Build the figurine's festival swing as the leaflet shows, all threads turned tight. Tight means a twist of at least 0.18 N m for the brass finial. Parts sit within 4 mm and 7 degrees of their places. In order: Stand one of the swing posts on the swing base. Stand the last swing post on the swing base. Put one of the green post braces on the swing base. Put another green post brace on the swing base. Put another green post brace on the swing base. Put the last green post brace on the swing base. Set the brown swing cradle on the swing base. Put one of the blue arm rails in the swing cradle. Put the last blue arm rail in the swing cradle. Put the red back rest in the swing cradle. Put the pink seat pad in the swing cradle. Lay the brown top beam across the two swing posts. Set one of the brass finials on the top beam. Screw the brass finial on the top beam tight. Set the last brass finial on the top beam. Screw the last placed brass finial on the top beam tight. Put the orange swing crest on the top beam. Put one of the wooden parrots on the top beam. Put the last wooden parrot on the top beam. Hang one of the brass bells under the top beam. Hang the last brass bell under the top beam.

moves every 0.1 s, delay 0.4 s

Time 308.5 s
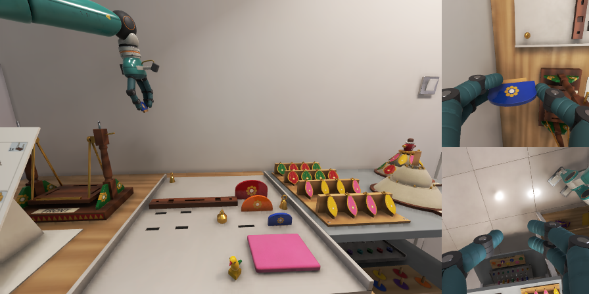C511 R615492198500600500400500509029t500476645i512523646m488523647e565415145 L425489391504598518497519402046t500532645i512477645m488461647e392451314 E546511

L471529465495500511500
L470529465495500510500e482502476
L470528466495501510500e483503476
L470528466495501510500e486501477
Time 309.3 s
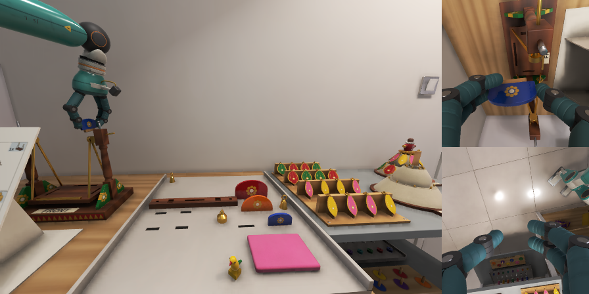C511 R615492198500600500400500509029t500476645i512523646m488523647e565415145 L394508364471596505491503400046t500532645i512477645m488461647e377452296 E546511

L487513485497500504500e498499492
L494506493
hold
hold
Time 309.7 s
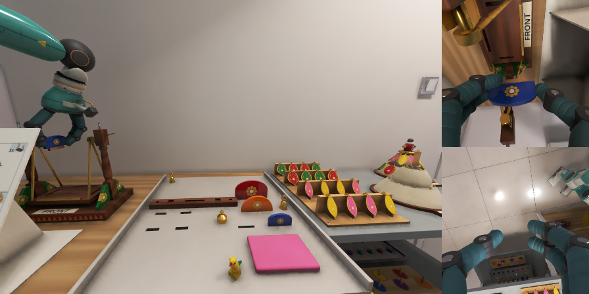C511 R615492198500600500400500508029t500476645i512523646m488523647e565415145 L382519351458591499491495401046t500532645i512477645m488461647e372452287 E546511

hold
L497510499501501500500
L493521498502501500500
L489532498
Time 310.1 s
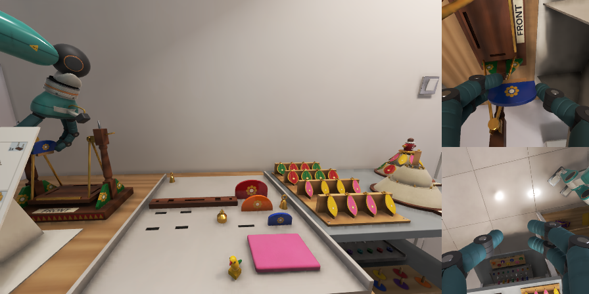C511 R615491198500600500400500509029t500476645i512523646m488523647e565415145 L380521348456590497491493401046t500532645i512477645m488461647e372451285 E546511

L486538499501500500500e500503504
L480538503e501505507
L476533508e503504510
L480526510e504503512
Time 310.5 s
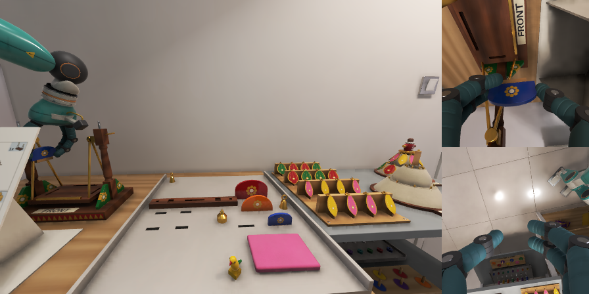C511 R615491198500600500400500509029t500476645i512523646m488523647e565415145 L378527347456590499490494401046t500532645i512477645m488461647e372451284 E546511

L487519511
L494515512
L499513513
L501511513
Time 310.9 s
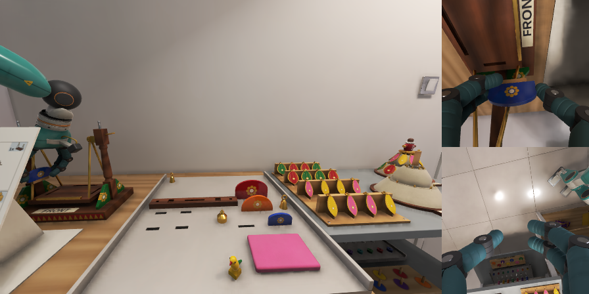C511 R615492198500600500400500509029t500476645i512523646m488523647e565415145 L369542349455590499490494401046t500532645i512477645m488461647e373452288 E546511

L501510511
L500506506
hold
hold
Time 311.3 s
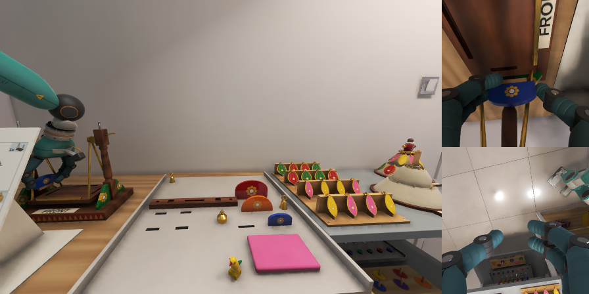C511 R615492198500600500400500509029t500476645i512523646m488523647e565415145 L367549355456590499490495401046t500532645i512477645m488461647e376454295 E546511

hold
L501504500
L501507500
L501506500
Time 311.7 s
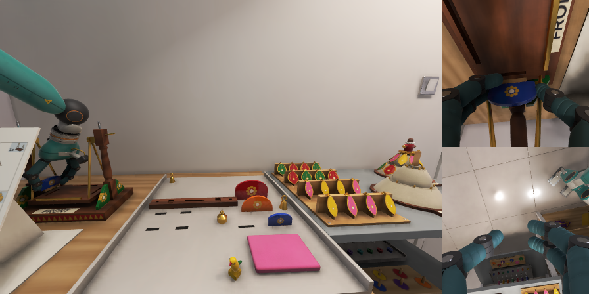C511 R615492198500600500400500509029t500476645i512523646m488523647e565415145 L367551357456590500490495401046t500532645i512477645m488461647e378454299 E546511

L500504500e505498506
L500503500
L500503500499500500500
hold
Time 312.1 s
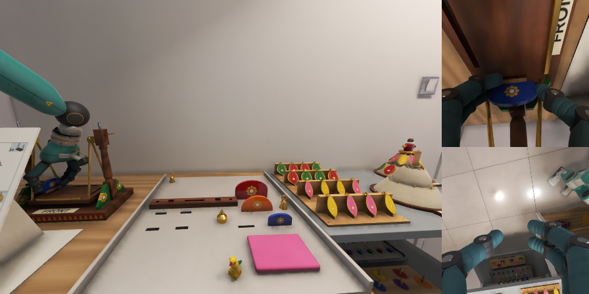C511 R615492198500600500400500509029t500476645i512523646m488523647e565415145 L368553357456590500490495401046t500532645i512477645m488461647e378455299 E546511

L500502500
hold
hold
hold
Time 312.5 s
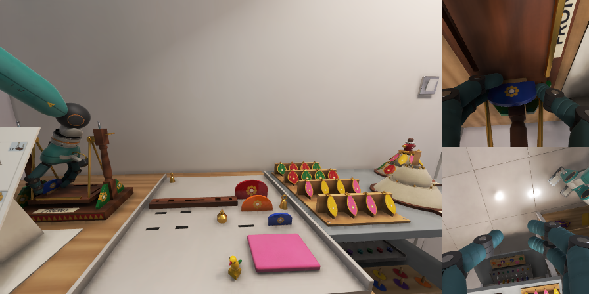C511 R615491198500600500400500509029t500476645i512523646m488523647e565415145 L368554357456590499490494401046t500532645i512477645m488461647e380454301 E546511

L499499500
L499497500
L499496500500499501500
L499496500501499502500
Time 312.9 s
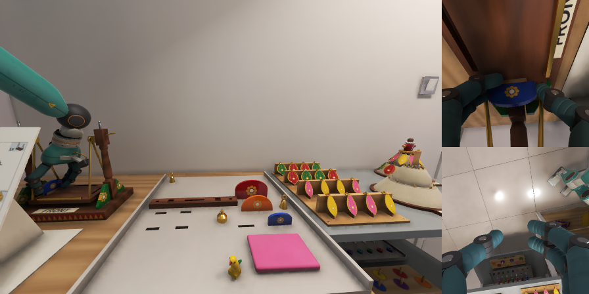C511 R615492198500600500400500509029t500476645i512523646m488523647e565415145 L368554357456590499490494401046t500532645i512477645m488461647e380454302 E546511

hold
hold
hold
L500501500500501500500
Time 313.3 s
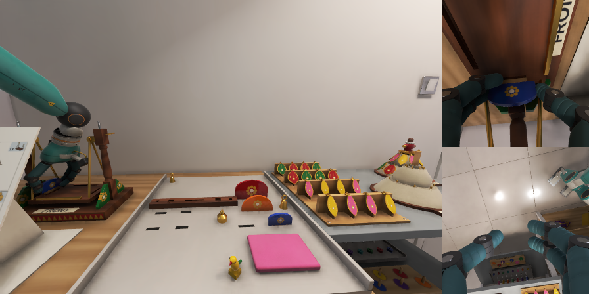C511 R615491198500600500400500509029t500476645i512523646m488523647e565415145 L367553357455589499491494401046t500532645i512477645m488461647e380453301 E546511

L500503500500502500500
L500503500
L500503500
hold
L500502500
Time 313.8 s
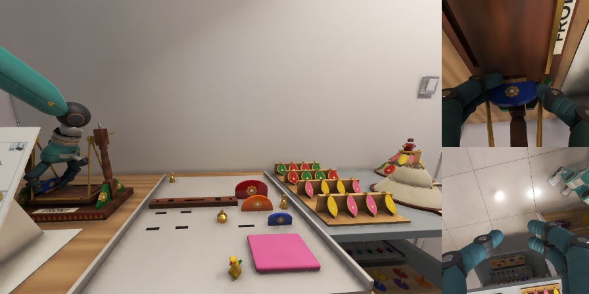C511 R615491198500600500400500509029t500476645i512523646m488523647e565415145 L367553357454589500490495401046t500532645i512477645m488461647e380453301 E546511

L500502501
L500503500
L500502500
hold
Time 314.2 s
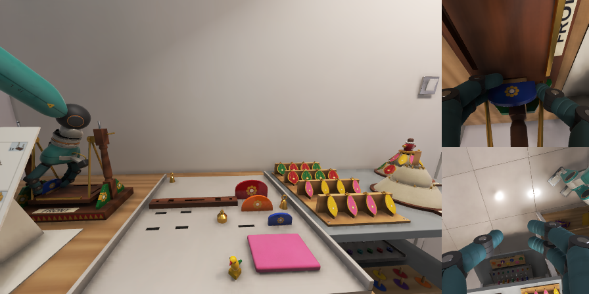C511 R615491198500600500400500509029t500476645i512523646m488523647e565415145 L367554357454589500489495401046t500532645i512477645m488461647e380453301 E546511

hold
hold
L499500500500500495500
L498501500500500492500
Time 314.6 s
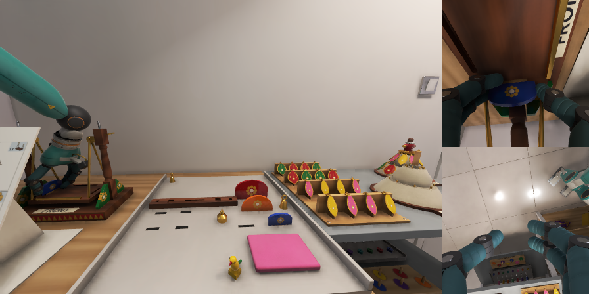C511 R615491198500600500400500509029t500476645i512523646m488523647e565415145 L367555357454589500489495401046t500532645i512477645m488461647e380454302 E546511

L498501500500500494500
hold
L500500500
hold
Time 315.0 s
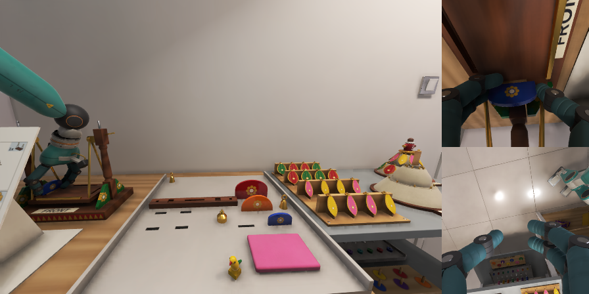C511 R615491198500600500400500509029t500476645i512523646m488523647e565415145 L367555357458591500489495401046t500532645i512477645m488461647e380453301 E546511

Lt500492498m500513498
Lt500497500m500504500
Lt500501500i500499500m500499500
Lt500502500i500498500m500498500
Lt500503500i500496500m500497500
Lt500504500i500495500m500496500
Lt500508500i500483502m500492500
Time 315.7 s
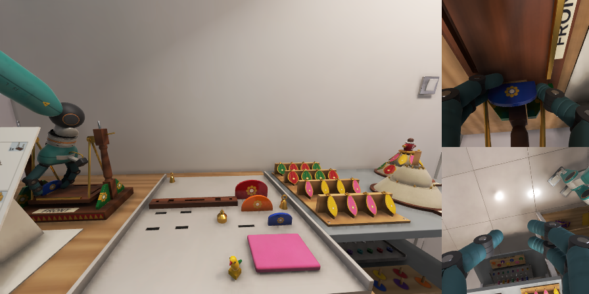C511 R615491198500600500400500509029t500476645i512523646m488523647e565415145 L367555357461592500489495401047t500533645i512478645m488461647e379453300 E546511

Li500480502m500495500
Li500479502m500498500
Li500481501
Lt500501500i500484500m500504499
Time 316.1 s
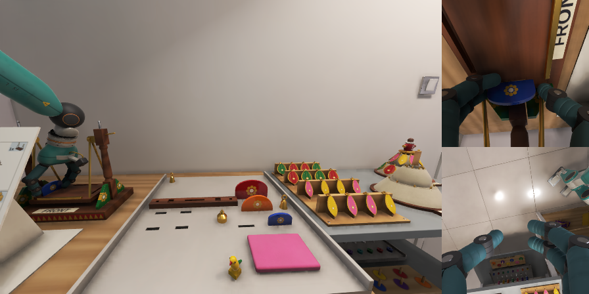C511 R615491198500600500400500509029t500476645i512523646m488523647e565415145 L367555357461592500489495401054t500537646i512474644m488457647e379453300 E546511

L500502500i500487500
Lm500505499
Li500494501
L500501500i500497501m500503500
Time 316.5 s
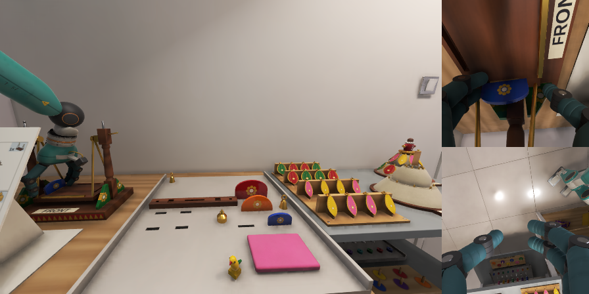C511 R615492198500600500400500509029t500476645i512523646m488523647e565415145 L367554357461592500489496401071t500542645i512458646m488451647e379453300 E546511

L503493500i500499501
L505483500i500501501m500502501
L501472500i500507500
L496465499i500508500m500502501
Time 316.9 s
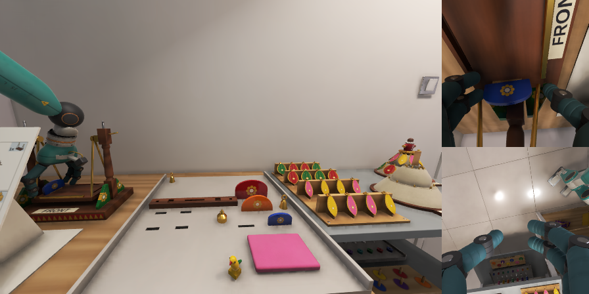C511 R615492198500600500400500509029t500476645i512523646m488523647e565415145 L367554357461592500489496401074t500543645i512450646m488454646e379453300 E546511

L496459500i500507500m500502500
L498454501i500504500e492495481
L500451501500499500500e493496483
L501450500500498501500e495496487
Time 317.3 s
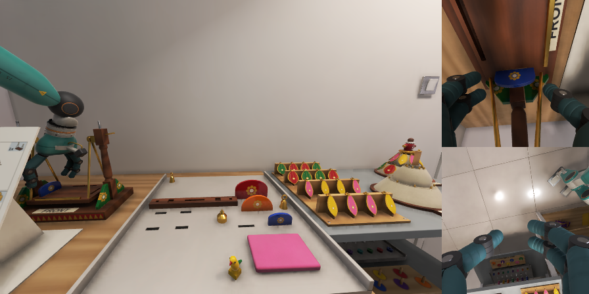C511 R615491198500600500400500509029t500476645i512523646m488523647e565415145 L368546357461592500489495401071t500543645i512453647m488456647e377452296 E546511

L502448500501495502500e498495492
L506449501502491503500e501494497
L522462502503488502500e505496507
L541477504503486500500e508499516
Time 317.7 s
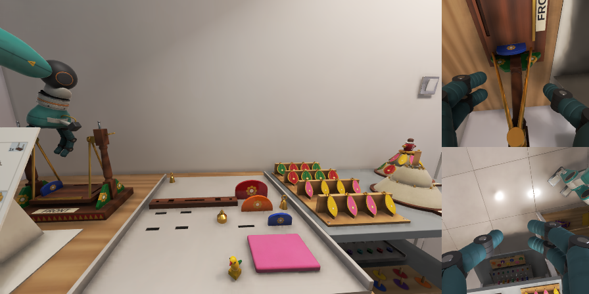C511 R615492198500600500400500509029t500476645i512523646m488523647e565415145 L367526357461592500490496401068t500543646i512458647m488458647e374450288 E546511

L553490505503486498500e510502522
L556497505503487497500
L556500504503487497500
L556501504503487497500
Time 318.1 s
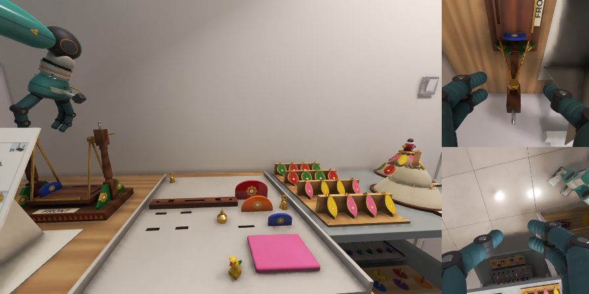C511 R615492198500600500400500509029t500476645i512523646m488523647e565415145 L373507357459591498504499400068t500543646i512458647m488458647e374448286 E546511

L556501504503488497500
L556500504503488497500
L556500504503487496500
L556500504503487496500
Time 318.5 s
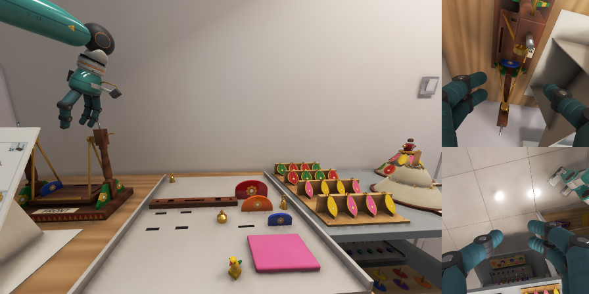C511 R615492198500600500400500509029t500476645i512523646m488523647e565415145 L397505359464593495523504403068t500543646i512458647m488458647e379448296 E546511

L556500504503487496500
L556501504503487497500
L556503502503487497500
L556505500503487497500
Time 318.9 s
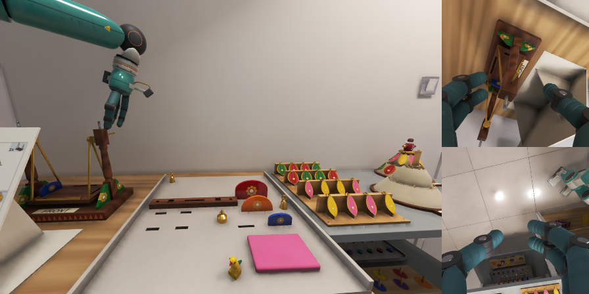C511 R615492198500600500400500509029t500476645i512523646m488523647e565415145 L421506361469595493541506409068t500543646i512458647m488458647e387450308 E546511

L554510496502487497500e530505519
L552516492501487497500e529504518
L550521488501487497500e527506515
L549525485501487497500e527507514
